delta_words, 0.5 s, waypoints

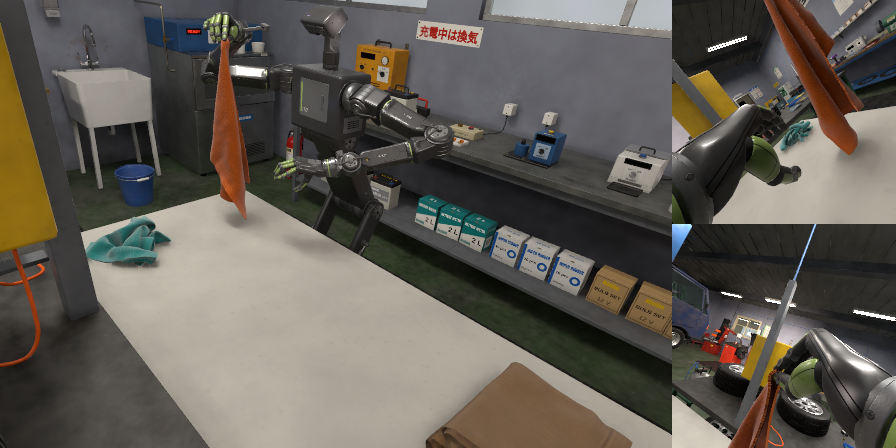R -342 136 1414, 0 49 -87, -27 -84 -47, 0, tips 16 37 122, 21 47 125, 5 43 123, -12 47 122, -28 84 110. L -122 545 1280, -65 76 1, 76 65 8, 62, tips 15 -8 124, 21 -86 125, 4 -86 125, -13 -86 122, -27 -86 110. Base. Camera 1549, 4 47 88, 100 -8 0

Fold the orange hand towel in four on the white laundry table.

R left 1 down 1 near 1 tipaway 0t505535480i496476486m501492495r500501500 L right 0 tipaway 0 open 1t500499500i500500500m500500500r500501500l500497498
